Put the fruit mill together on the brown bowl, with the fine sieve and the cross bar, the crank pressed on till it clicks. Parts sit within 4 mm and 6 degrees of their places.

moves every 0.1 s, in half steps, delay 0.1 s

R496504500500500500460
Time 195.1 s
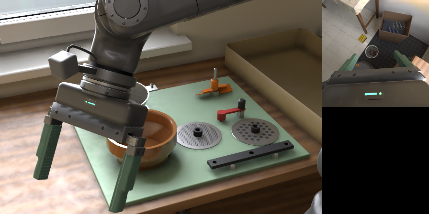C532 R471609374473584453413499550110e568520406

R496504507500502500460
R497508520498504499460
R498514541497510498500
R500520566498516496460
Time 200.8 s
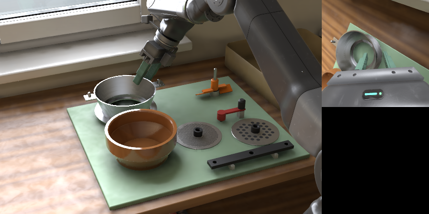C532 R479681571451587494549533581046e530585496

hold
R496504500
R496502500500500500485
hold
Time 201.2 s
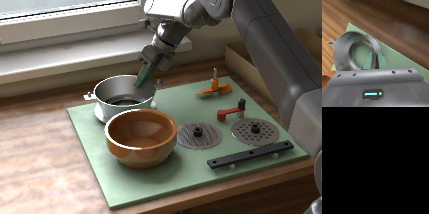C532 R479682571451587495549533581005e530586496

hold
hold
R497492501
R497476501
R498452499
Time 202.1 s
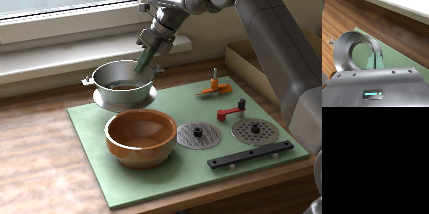C532 R479665571451587496550532580004e532574491

R515440437499504502500
R521466416500504500500
R524488407498504499500
R525502405497504501500
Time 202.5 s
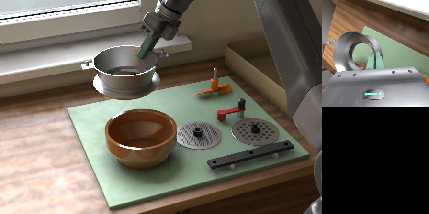C532 R483653556451587498553531579004e537555478

R527506406497504501500
R526510408
R523512413497502501500
R520512425
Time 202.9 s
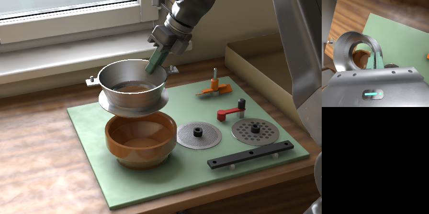C532 R490655536451587499555532577004e541544466

R515508441
R511506460498500499500
R506506475
R500504488
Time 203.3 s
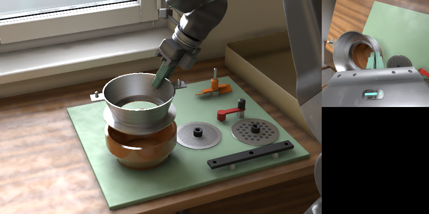C532 R493656524451587500556531577004e542540461

R498502496
hold
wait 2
R496512500498500503500
R497524498
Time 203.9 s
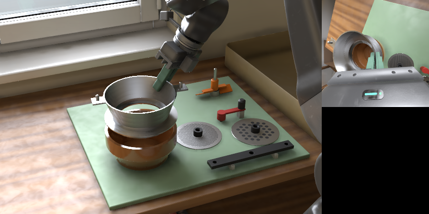C532 R494657523451587500556532577004e542540461

R497532498
R497530498497500501500
R496526500
R497520501
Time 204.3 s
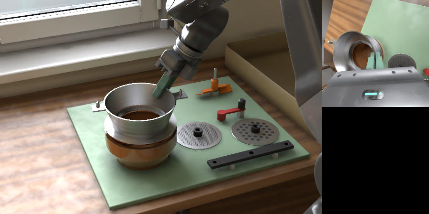C532 R493663523450587499556533576004e541543465

R498512499
hold
hold
hold
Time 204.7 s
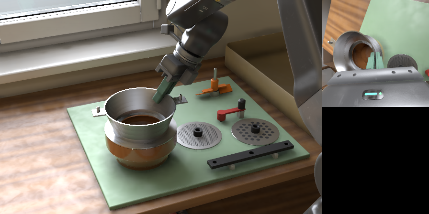C532 R493665523450587499556533576004e540544465

R496502500500500500512
hold
hold
hold
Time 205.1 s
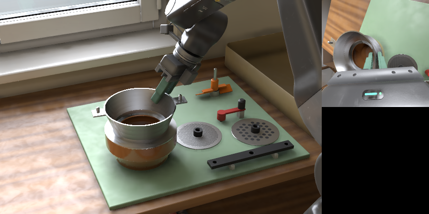C532 R493665523450587499555533576016e540544465

R502498501500500500530
R507488500
R516472500
R526454500
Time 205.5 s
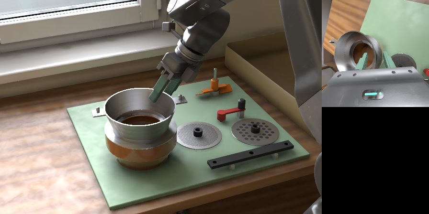C532 R495661523450587499555533577046e542541464

R548450501505494496500
R577462508512484491500
R591496511516478489500
R593540513520474486500
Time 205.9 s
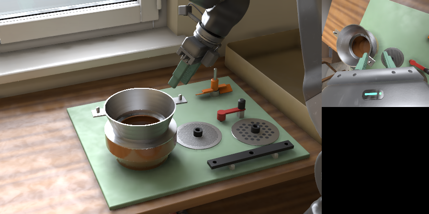C532 R511654524454589501549524584046e551536459

R571572511521472485500
R541590506518474485500
R517590503516478489500
R503576502515484491500
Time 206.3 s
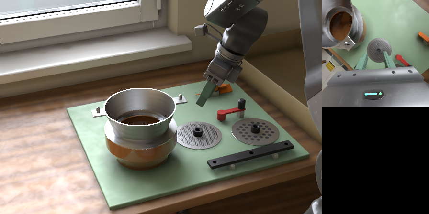C532 R522671526462592506533507594046e550542468

R499556502511488493500
R498538499506492494500
R497522501504496498500
hold
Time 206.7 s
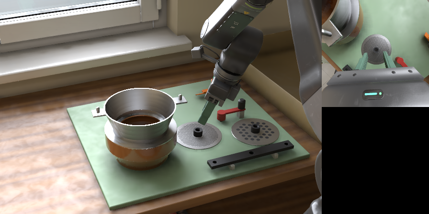C532 R523680526465593509526500596046e547546472

hold
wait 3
R494512501
R492522502499500497500
R486534503
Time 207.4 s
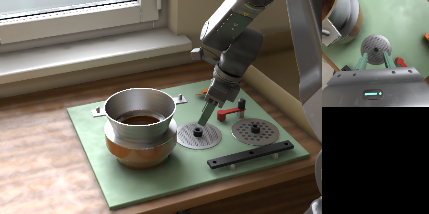C532 R522682527465593509526500596046e546547473

R482542506
R483542504
R486536503500498500487
R489526503
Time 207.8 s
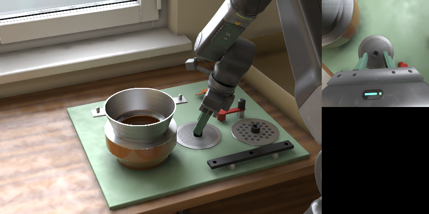C532 R519689527466594509526500597046e542553478

R492518502
R494512501
hold
hold
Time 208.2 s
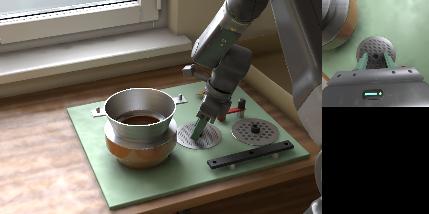C532 R518692528466593509525500597046e541555480

hold
R498502499500500500460
R498502499500500500467
hold
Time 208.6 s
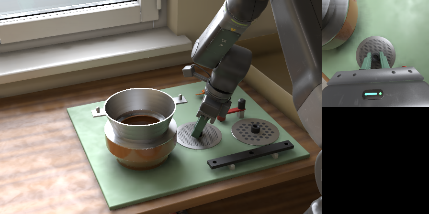C532 R518692528465593509525500597023e541555480

hold
hold
R497490501
R497476501
R499454502
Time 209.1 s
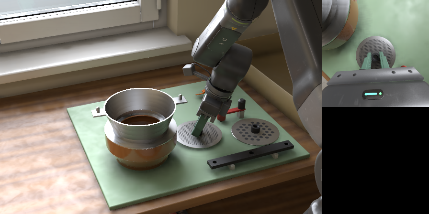C532 R518690528465593509525500597023e542553478

R502434501
R503416502501498498500
R504406505501496498500
R504402505500494500500
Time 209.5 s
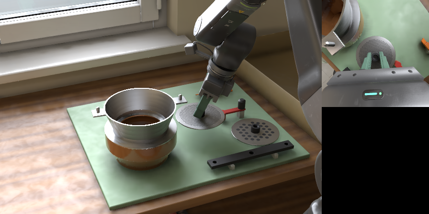C532 R520672528466594509524500597023e547543468

R502400504500494500500
R494402499500496500500
R480406490500496500500
R459418479500494500500
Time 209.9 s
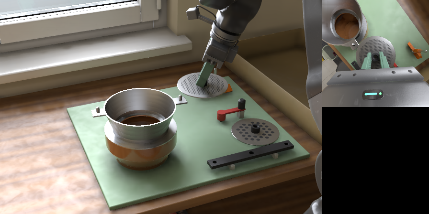C532 R519649528465593508520499598023e553533455

R438432467498494499500
R424452460498494499500
R415472455500494500500
R413502454
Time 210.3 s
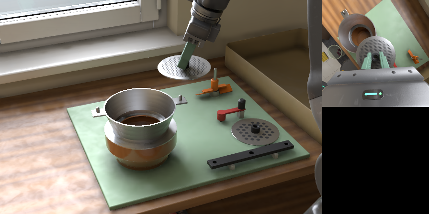C532 R501638518465594506515499599023e550530445

R415528455499496502500
R425552461499494502500
R440564468
R453562474500498500500
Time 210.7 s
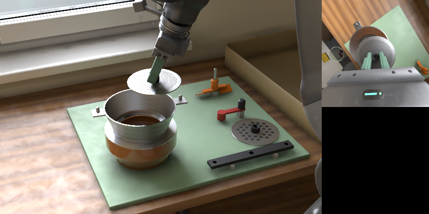C532 R487649510465593504513500599023e541533446

R463550480
R475536487
R485524491
R490512496
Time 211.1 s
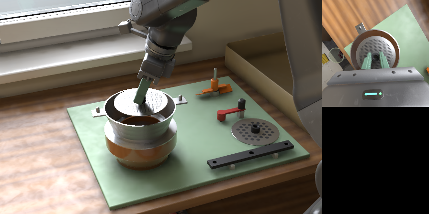C532 R482655507465593504512500599023e535536448

hold
hold
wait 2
R498514499
R498530499
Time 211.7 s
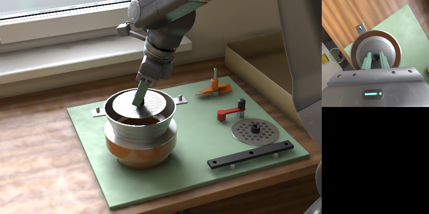C532 R482656507465593504512500599023e535536448

R497548501
R497556501
R498552499
R498542499502500501500
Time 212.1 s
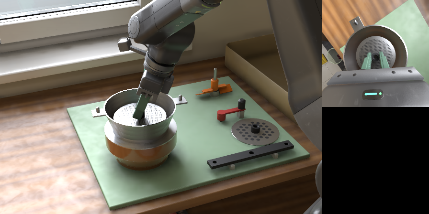C532 R482667507465593504512500599023e530541453

R497530498
R497522501
R497514501
hold
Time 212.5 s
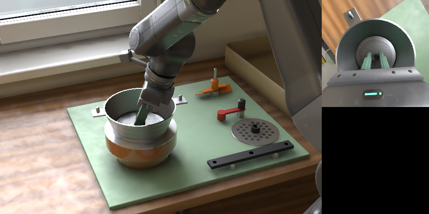C532 R482672507464593505512500599023e528543455

hold
R496504500500500500510
R496504500500500500508
hold
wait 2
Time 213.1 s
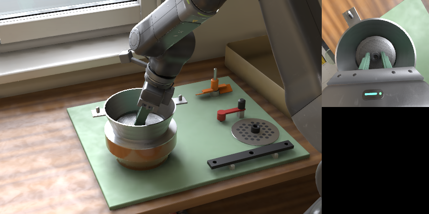C532 R482672507464593505512500599031e528543455

hold
R497500501500500500515
R497490501
R498476499
R498454499
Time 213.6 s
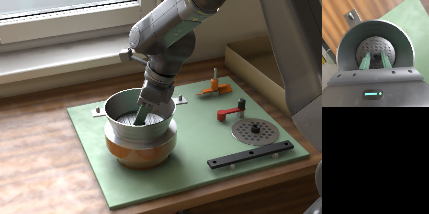C532 R482669507464593505512500599046e530542454

R501438506
R518430528500504500500
R541436551501510503500
R559458572501514503500
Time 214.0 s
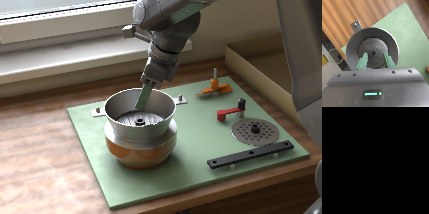C532 R489653515463592507517500599046e538536450

R568482584502518504500
R573494592502520504500
R573496592502520504500
R574498590502518504500
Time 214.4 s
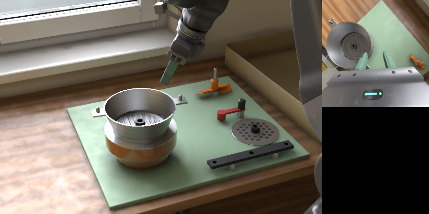C532 R506651535461591514531499595046e546537458

R574502590502518504500
R574510590503518507500
R572524589503520507500
R572538586502520504500
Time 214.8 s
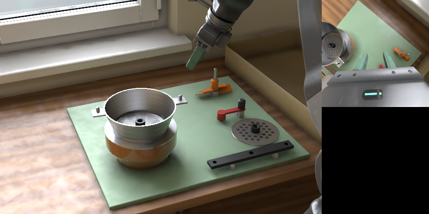C532 R521653552459589520543500590046e553542469

R566548580502518504500
R558556573502518504500
R550558564502516504500
R540552550503514502500
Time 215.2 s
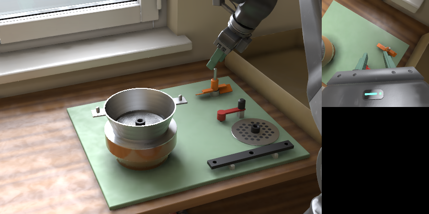C532 R536665570459587527555500583046e558552482

R531542538503512502500
R519530526502508501500
R513520517502504501500
R505512508
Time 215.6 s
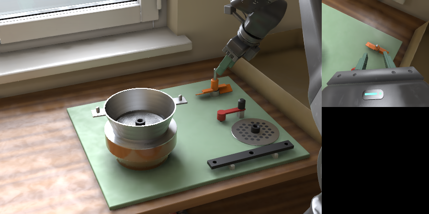C532 R540671575460586530560500580046e560557488

hold
hold
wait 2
R492512502
R486522508
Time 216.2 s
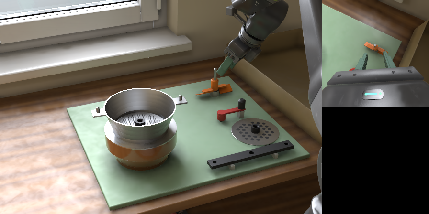C532 R540672576460586530560500580046e560558489

R479538515
R475552518498500499500
R473554517
R477546514500502500485
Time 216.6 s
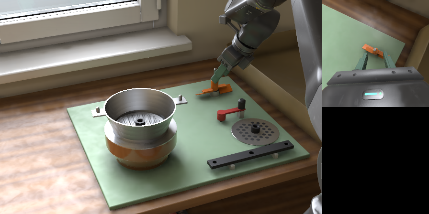C532 R535681579460587529559500580046e557566494

R484532511
R489522507
R492512505
hold
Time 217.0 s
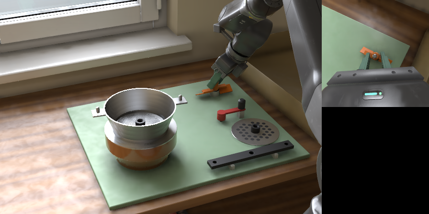C532 R533686581460587530560500580031e555570497

hold
R497502498501500498469
hold
hold
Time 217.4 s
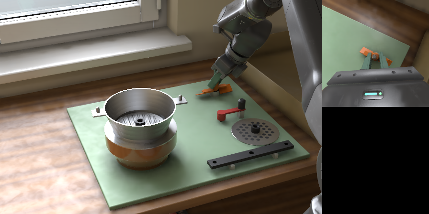C532 R533686581460587530560499580021e555569496

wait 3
R497502498497490501500
R497502498497478501500
R497502498500468500500
R496502500502462501500
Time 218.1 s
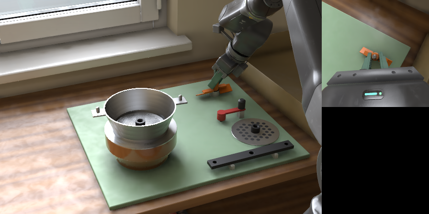C532 R533686581457587525552500585021e556571498

R496500500500464500500
R497498498500472500500
R497494498501486498500
R497486498
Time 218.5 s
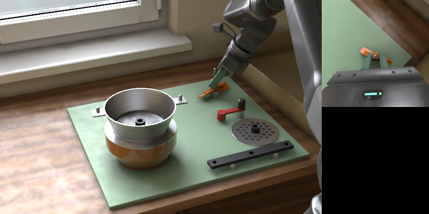C532 R533685581453587515530500595021e558574500

R497480498500500500500
R497478501
R497484501
R497488501
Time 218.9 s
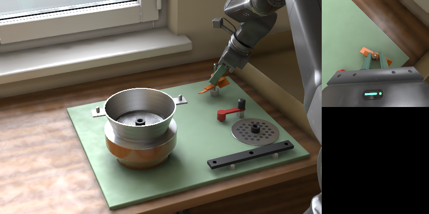C532 R533681581452587515530500595021e558571498

hold
hold
hold
R498490499
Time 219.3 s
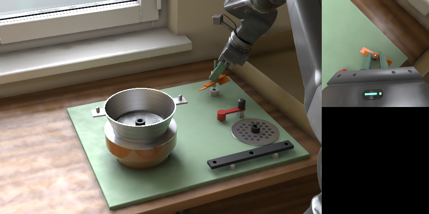C532 R533680581452587515530500595021e558571498

R497474498
R488458485500498500500
R474450465
R459450444500496500500
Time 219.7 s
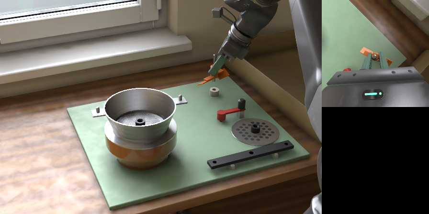C532 R530671577452587515529500596021e558564493

R448454428498494499500
R444458423498494499500
R442458422500494500500
R443458421500494500500
